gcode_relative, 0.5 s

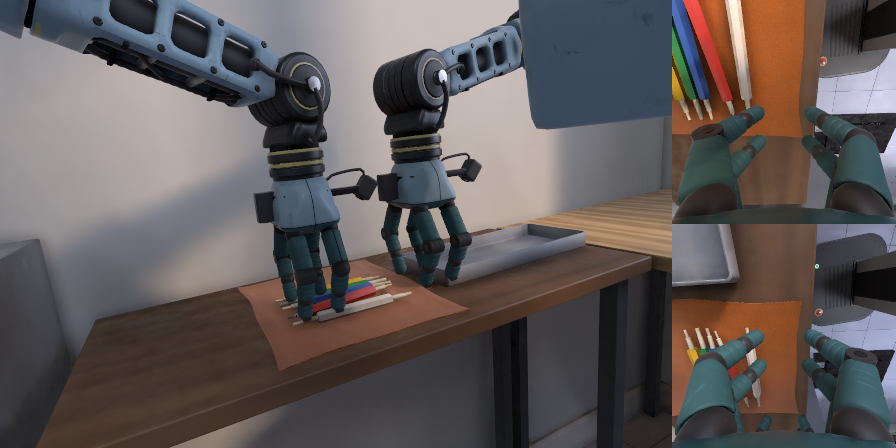R 333 4 64, 0 -1 -100, -99 16 0, 41, tips 19 -29 131, 19 29 131, -19 28 131, -19 -28 131. L 357 152 62, 0 0 -100, -99 16 0, 41, tips 19 29 131, 19 -28 131, -19 -28 131, -19 29 131. Base. Camera -17 326 216, 85 -49 -18, -51 -85 -11

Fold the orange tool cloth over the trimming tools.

T1 G91 G1 X0.0 Y0.0 Z0.0 A0.0 B0.0 C0.0 S40.8
T2 G91 G1 X-0.2 Y0.1 Z0.1 A0.0 B0.0 C0.0 S40.3
